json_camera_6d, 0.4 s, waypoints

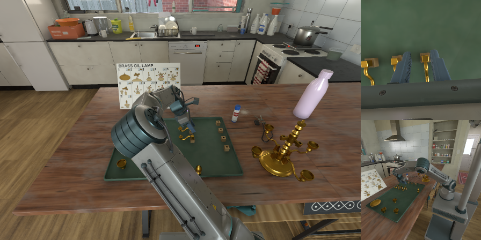R 63 38 803, 48 66 58, 3 65 -76, 30. Base. Camera 1543, 0 -76 -65
{"arm": {"position": [0.063, 0.038, 0.803], "rotation": [0.877, -0.380, -0.295, 0.028, 0.653, -0.757], "gripper": 0.030}, "base": [0.000, 0.000, 0.000]}

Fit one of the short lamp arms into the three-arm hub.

{"arm": {"position": [0.059, 0.087, 0.835], "rotation": [0.876, -0.390, -0.285, 0.043, 0.651, -0.758], "gripper": 0.030}, "base": [0.000, 0.000, 0.000]}
